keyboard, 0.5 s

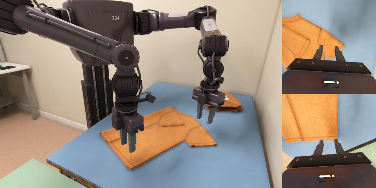R -44 359 459, 0 100 0, 61 0 -80, 37. L 258 351 615, -1 100 1, 61 1 -80, 39. Base. Camera 431, 0 37 93, 100 0 0

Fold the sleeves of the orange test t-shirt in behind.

R> d10 f29 s15 L> d10 f36 s35
